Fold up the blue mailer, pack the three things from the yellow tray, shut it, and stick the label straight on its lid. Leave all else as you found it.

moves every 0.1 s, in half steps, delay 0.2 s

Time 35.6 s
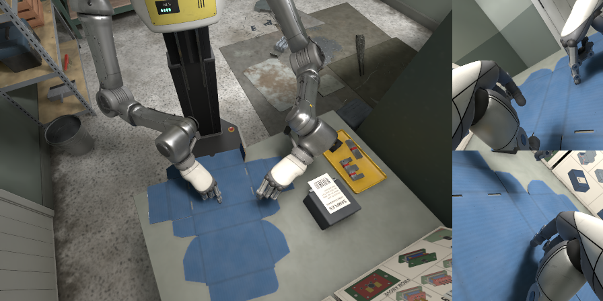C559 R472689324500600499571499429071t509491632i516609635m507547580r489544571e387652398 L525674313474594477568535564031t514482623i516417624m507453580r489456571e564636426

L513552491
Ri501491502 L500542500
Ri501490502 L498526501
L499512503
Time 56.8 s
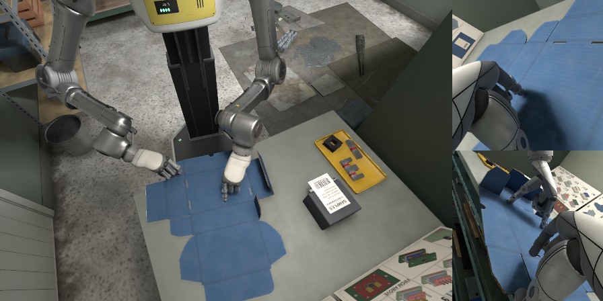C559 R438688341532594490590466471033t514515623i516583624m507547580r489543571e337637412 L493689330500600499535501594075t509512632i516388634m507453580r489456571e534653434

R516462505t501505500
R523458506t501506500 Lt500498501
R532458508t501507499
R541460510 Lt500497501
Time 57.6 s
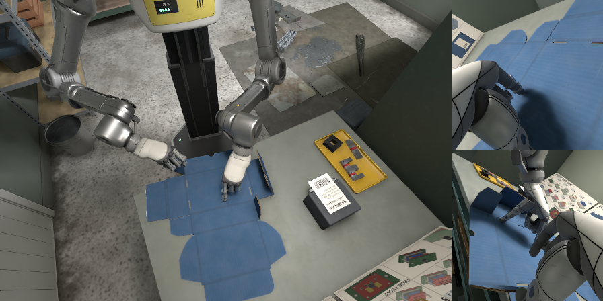C559 R448674343532594490590466472029t515520621i516583624m507547580r489543571e345642410 L493689330500600499535501594074t509510633i516387634m507453580r489456571e534654434

R570526517t500501501 Li500501501
R566534517t500499500 Lt500497501
R550538514t500498500 Li500502500
R534538509t500498500
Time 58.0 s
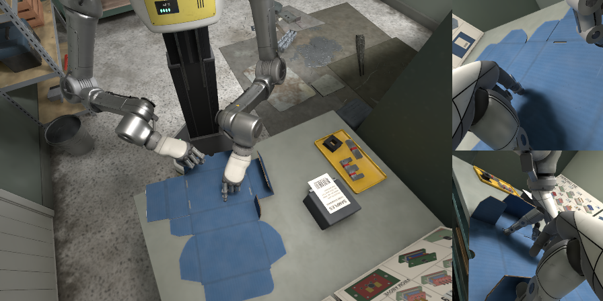C559 R463679346532594490590466471026t515523622i516583624m507547580r489543571e358649410 L493689330500600499535501594074t509511633i516387634m507453580r489456571e534654434

R519532506t499498500
R511522503t499498500
hold
R504502503t500498500 Lt500496501i500499499
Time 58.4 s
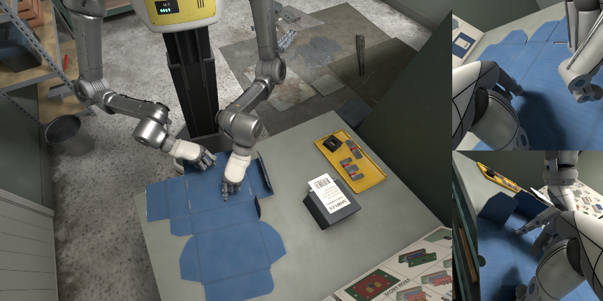C559 R470686347532594490590466472028t515520622i516583624m507547580r489543571e363652412 L493689330499600499535501594074t509511633i516390635m507453580r489456571e534654434

Li500498499
hold
R501494502t499498501 Lt501495501
R501462502 Li501497499
R500428496 Lt501495502
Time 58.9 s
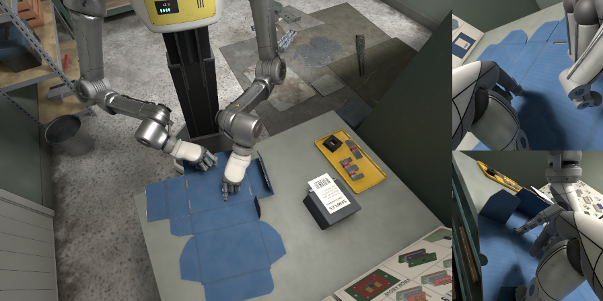C559 R470686347532594490590466472030t514519622i516583624m507547580r489543571e363652412 L493689330499600499535501594074t509511633i516389635m507453580r489456571e534654434

R494418476e495484464 Lt501494502
R484430452t500501500
R476456425
R470478405 Li500498499
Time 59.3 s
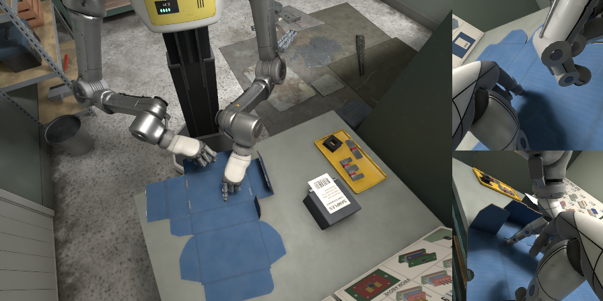C559 R469673344533594490590466471031t514518623i516583624m507547580r489543571e362649405 L493689330500600499535501594074t509510633i517388634m507453580r489456571e534653434

R467492395
R464496394
R461500396
R456506401e500460445
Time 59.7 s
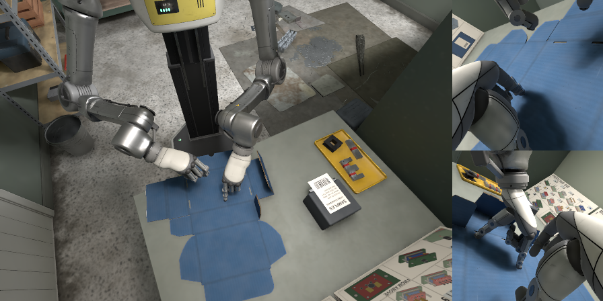C559 R462669322533594490590466472030t514518623i516583624m507547580r489543571e358639390 L493689330500600499535501594074t509511633i517389634m507453580r489456571e534654434

R453510403 Lt501494501i500497499
R453516407
R454528413
R461542430
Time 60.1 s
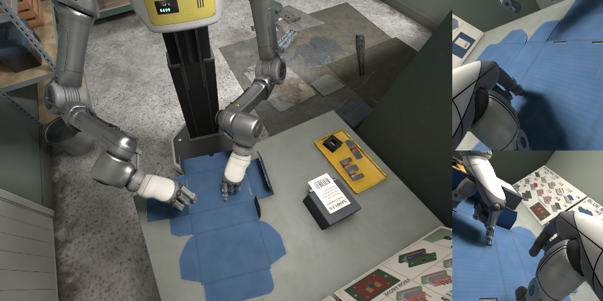C559 R454671304533594490590466472030t514518623i516583624m507547580r489543571e359631379 L493689330500600499535501594074t509511633i517388634m507453580r489456571e534653434

R476552459 Lt501493502
R492554484 L502510504t501494501
R499544498 Lt501495501
R501530502
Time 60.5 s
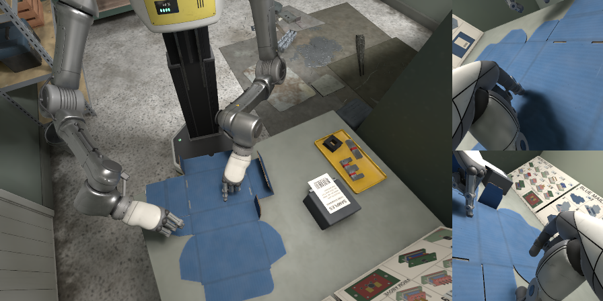C559 R447680291533594491590466472030t514518623i516583624m507547580r489543571e363630375 L493689330500600499535501594075t509511632i516387634m507453580r489456571e534653434

R501514502
Li500499500
hold
hold
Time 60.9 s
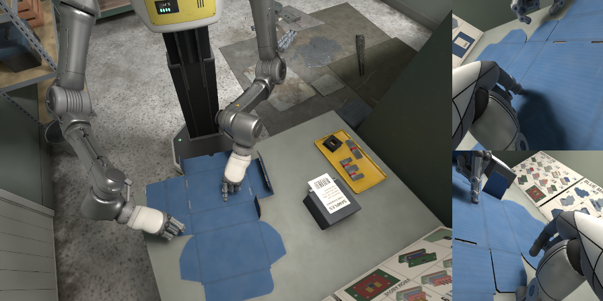C559 R446686291533594490590466471030t514518623i516583624m507547580r489543571e365631375 L493689330500600499535501594075t509511632i516386634m507453580r489456571e534653434

R503512501 Li500501500
R503524501
R508518502
R512504505
R516502505 Li500502501
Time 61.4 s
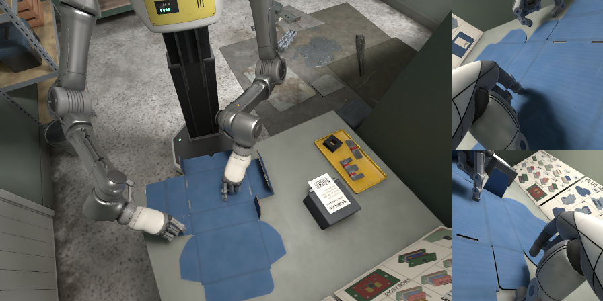C559 R447689291533594490590466471030t514519622i516583624m507547580r489543571e367632375 L493689330500600500535500594075t509511632i516386633m507453580r489456571e534653434

R514500506
R512492505
R509484504 Li500502501
R509472504 Li500502501
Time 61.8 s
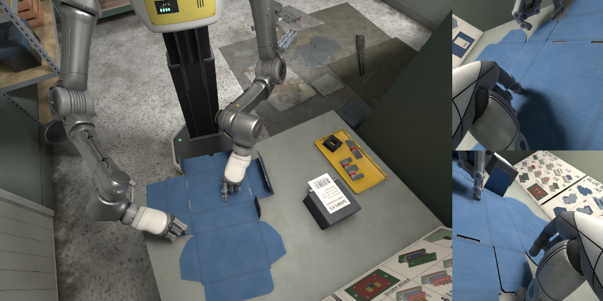C559 R449689291532594490590466471033t514516623i516583624m507547580r489543571e367632375 L493689330500600499535501594075t509511632i516387634m507453580r489456571e534653434

R512466505t501504499
R520462508t501505499 Li500502501
R524460507t501506499
R532460510
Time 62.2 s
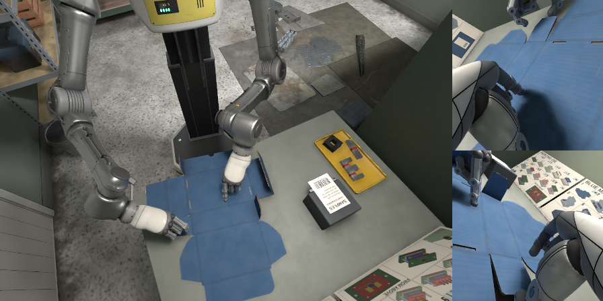C559 R450684291532594490590466472034t514515623i516583624m507547580r489543571e366631375 L493689330500600499535501594075t509511632i516387634m507453580r489456571e534653434

R537460510t500500501
R551470511 Li501502501
R564480509t500498500
R573498513
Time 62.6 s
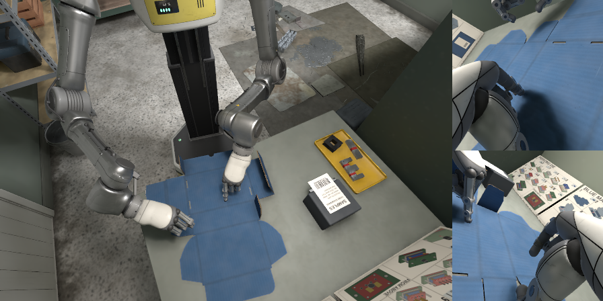C559 R457676293532594490590466471029t515520623i516583624m507547580r489543571e367630374 L493689330500600499535501594074t509511632i516388634m507453580r489456571e534653434

R574514515
R570528517
R563534516
R548538513
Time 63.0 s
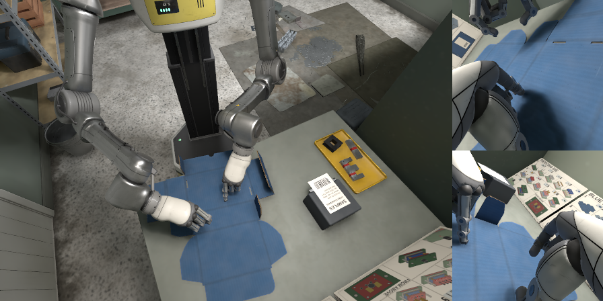C559 R471677295532594490590466472030t514518622i516583624m507547580r489543571e377633373 L493689330500600499535501594074t509511632i516388634m507453580r489456571e534653434

R532540508
R519532506 Li501502501
R514520504
R505508502
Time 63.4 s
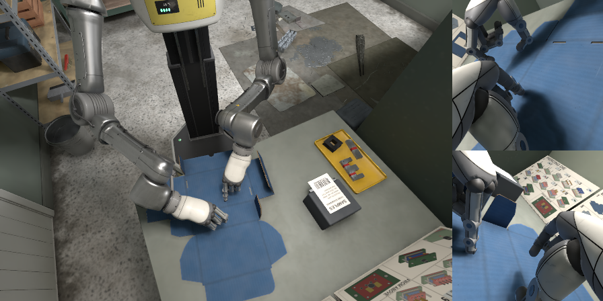C559 R480685298532594490590466471030t514518622i516583624m507547580r489543571e385635373 L493689330500600499534501594074t509511632i516388634m507453580r489456571e534653434

hold
hold
hold
hold
hold
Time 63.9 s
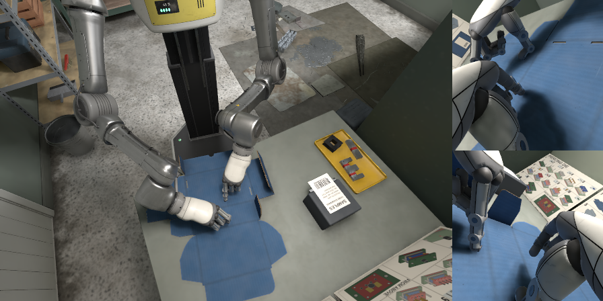C559 R481687298533594490590466471030t514518622i516583624m507547580r489543571e386635374 L493689330500600499534501594074t509511632i516388634m507453580r489456571e534653434

R498498501
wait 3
R498458501
R490420498
R462416493
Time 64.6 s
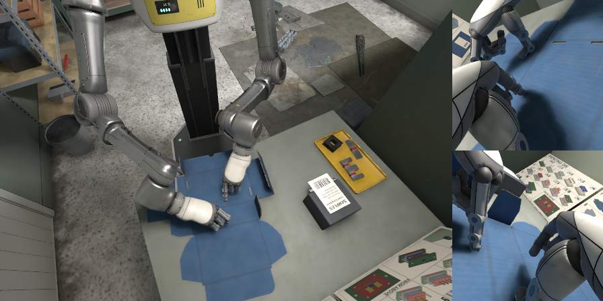C559 R481686298532594490590466471030t514518622i516583624m507547580r489543571e385635373 L493689330500600499534501594074t509511632i516388634m507453580r489456571e534653434

R435444489
R412474483500500500500
R401490480 Li501503501
R398498479
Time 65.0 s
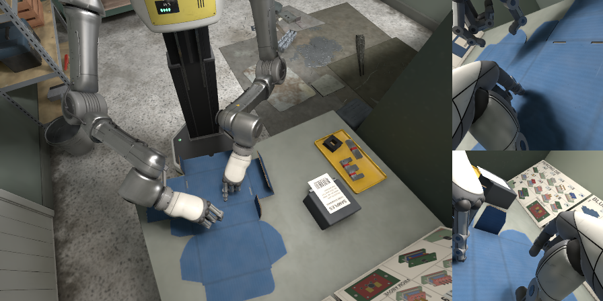C559 R469672295532594489590466471030t514518622i516583624m507547580r489543571e373631372 L493689330500600499534501594074t509511632i516388634m507453580r489456571e534653434

R403502479
R426524485
R452546491
R478558498
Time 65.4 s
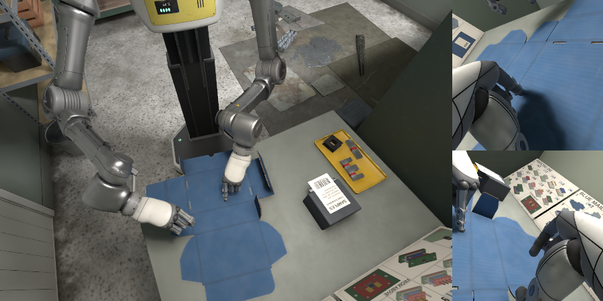C559 R451672291533594489589466471030t514518622i516583624m507547580r489543571e362628374 L493689330500600499534501594074t509511632i517389635m507453580r489456571e534653434

R494554501 Li501501500
R501542502
R503526501
R503512501
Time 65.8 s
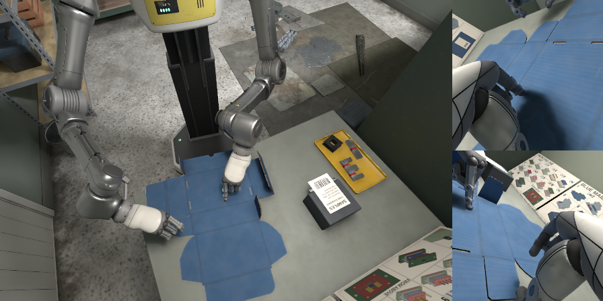C559 R447684291533594490590466471030t514518622i516583624m507547580r489543571e365630375 L493689330500600499534501594074t509511632i517389635m507453580r489456571e534653434

Li500499500
hold
hold
R501512502
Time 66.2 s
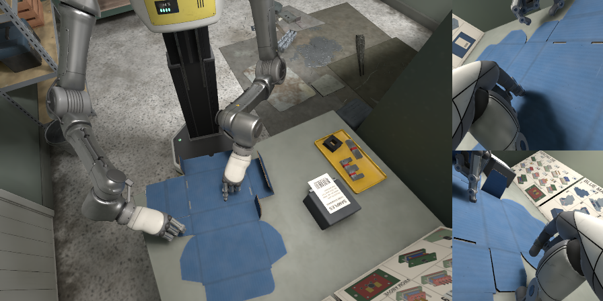C559 R447686290533594490590466471030t514518622i516583624m507547580r489543571e366631375 L493689330500600499535501594074t509511632i516389635m507453580r489456571e534653434

R501522502
R506518503
R514506504
R517502507
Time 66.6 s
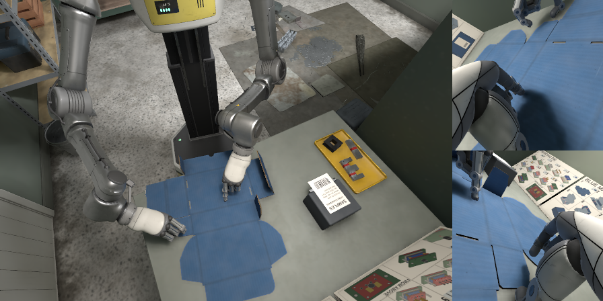C559 R447689290532594490590466471030t514518622i516583624m507547580r489543571e367632375 L493689330500600499535501594074t509511632i516388634m507453580r489456571e534653434

R517500507t500500501
R512492505
R510484506
R509474504t501504500
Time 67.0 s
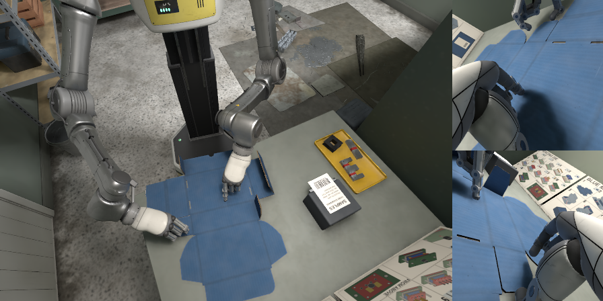C559 R449689291532594490590466472034t514515623i516583624m507547580r489543571e368632375 L493689330500600499535501594074t509511632i516388634m507453580r489456571e534653434

R512468505t501505500
R519462506t501506499
R525460509t501507499 Li501501500
R535458511t501508500
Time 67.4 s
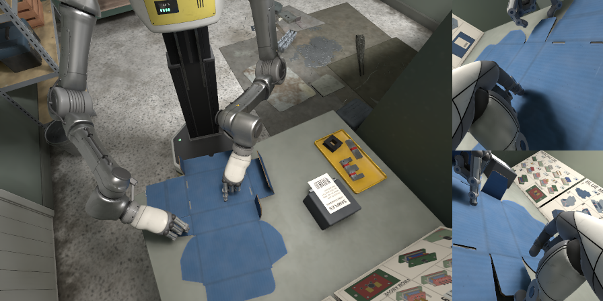C559 R450684291532594489590466472034t514514623i516583624m507547580r489543571e366631375 L493689330500600499535501594074t509511632i516388634m507453580r489456571e534653434

R543462513t501509500
R559472514t502510499 Li502499500
R572486516t502510499
R580506519t501509500
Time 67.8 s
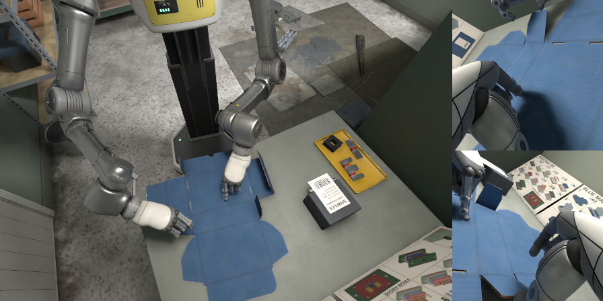C559 R457674292532594489590467472032t514516622i516583624m507547580r489543571e368630373 L493689330500600499534501594073t509511632i515390635m507453580r489456571e534653434

R580528519t501506501 Li502498499
R574544515t500500502
R567544514t499497502 L501510502498500501500
R550536512t499495502 Li502497499
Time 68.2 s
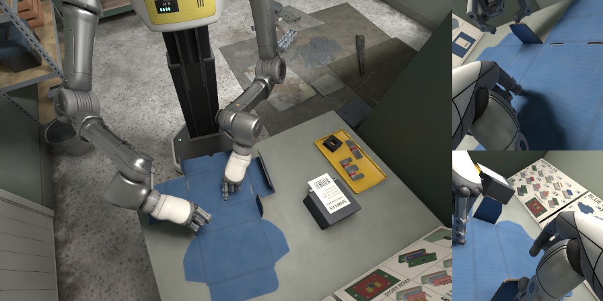C559 R471677295532594490590467471022t516527621i516583624m507547580r489543571e378633372 L493689330499600499534501594073t509511632i517389635m507453580r489456571e534653434

R533536512t499494502 Li501496498
R520530508t499494501 Li501495498
R512520505t499495500
R504508503t499496500 Li501494497
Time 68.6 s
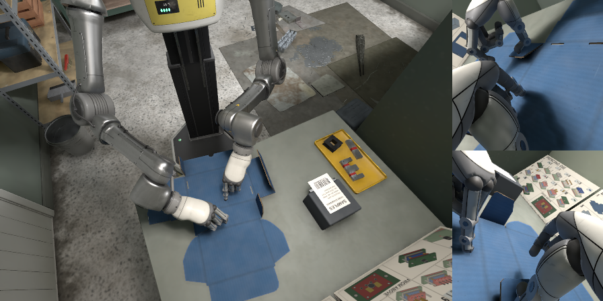C559 R480685297532594490590466471027t515522623i516583624m507547580r489543571e385635373 L493689330500600499534501594073t509511632i517390635m507453580r489456571e534654434

Rt499497500 Li500493497
Li500493497
Rt499497500 Li500493497
Li500492497
R499490503t499496500 Li500492496
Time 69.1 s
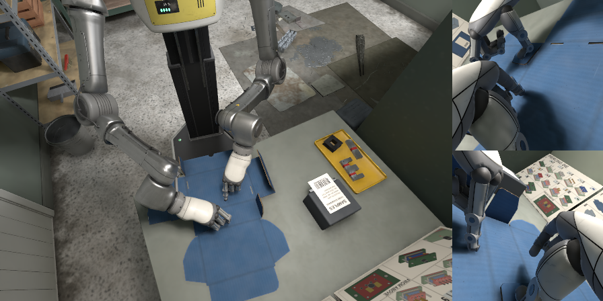C559 R481686298532594490590466472030t515519622i516583624m507547580r489543571e386635374 L493689330500600499534501594074t509511632i517388634m507453580r489456571e534654434

R499456503
R492424506 L501510502
R475416520500498500500t500501500 Li500497498
R454432538500496500500t500502500
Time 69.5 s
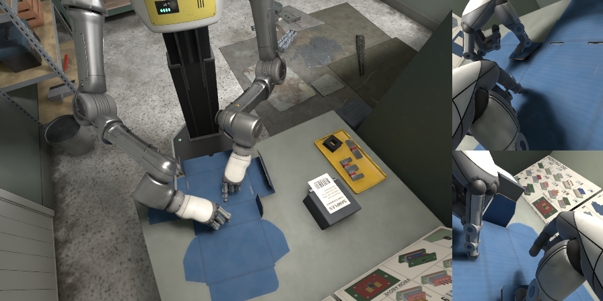C559 R481679298532594489590466471033t514515622i516583624m507547580r489543571e383635373 L493689330500600500534500594076t509511632i517384633m507453580r489456571e534653434

R432458554t500503500
R415480561502496499500 Li500497498
R403496556502496499500
R399504540 Li500497498
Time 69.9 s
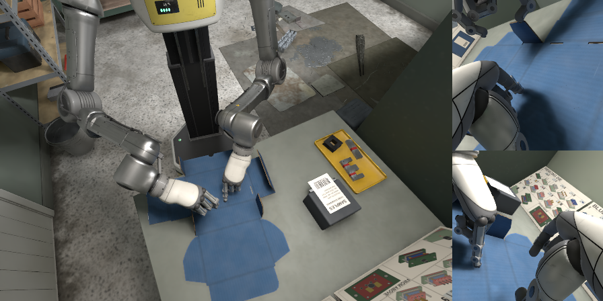C559 R465668309533594490590466474031t514518622i516583624m507547580r489543571e367635379 L493689330500600500534500594076t509511632i517385633m507453580r489456571e534653434

R393510521 Li500497498
R390514506 Li500497498
R388516498 Li500498498
R391522495
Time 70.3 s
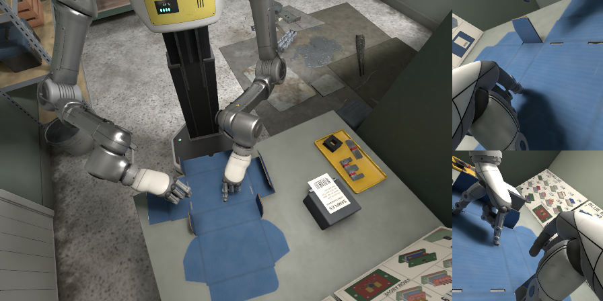C559 R443670313533594490590466474030t514518622i516583624m507547580r489543571e349632387 L493689330500600500535500594076t509511632i516385633m507453580r489456571e534653434

R402532495
R423544496
R456554498
R484554500
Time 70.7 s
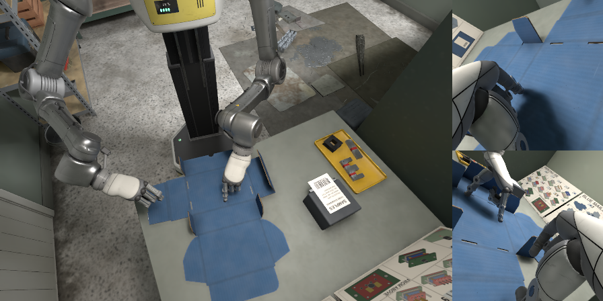C559 R425678312533594490590465474030t514518622i516583624m507547580r489543571e339627393 L493689330500600500535500594076t509511632i516385633m507453580r489456571e534653434

R499542503
R501526502 Li500498499
R501512502
hold
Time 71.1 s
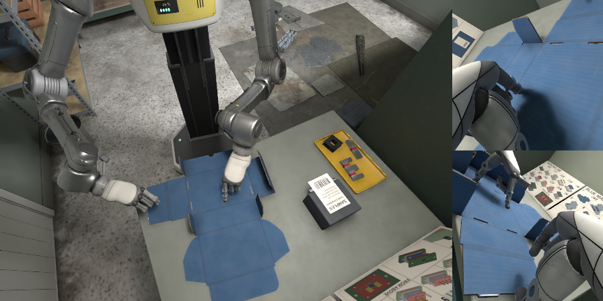C559 R424686312533594491590466474030t514518622i516583624m507547580r489543571e340630394 L493689330500600500534500594076t509511632i516385633m507453580r489456571e534653434

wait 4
R503498501
hold
hold
R503512501
R504522503
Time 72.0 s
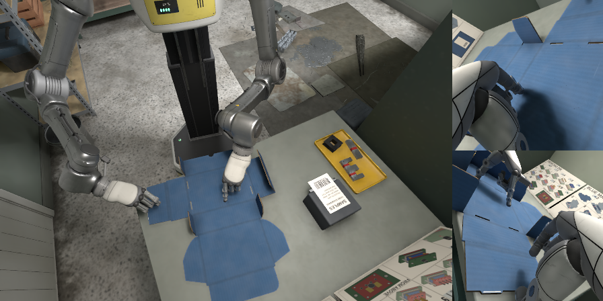C559 R424686312533594491590466474030t514518622i516583624m507547580r489543571e341630394 L493689330500600500535500594076t509511632i516385633m507453580r489456571e534653434

R507518505
R512506505
R516502505
R516500505
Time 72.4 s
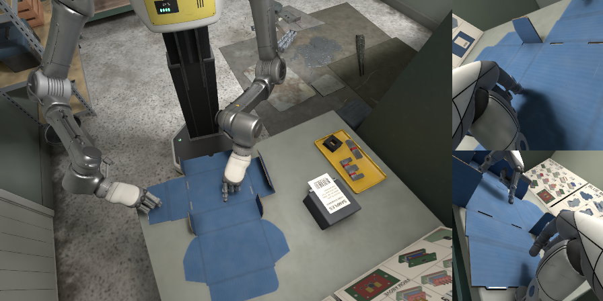C559 R425689312533594491590466474030t514519622i516583624m507547580r489543571e342631394 L493689330500600499535501594075t509511632i516386633m507453580r489456571e534653434

R514492506
R514482506
R516470505
R519462506t501507500
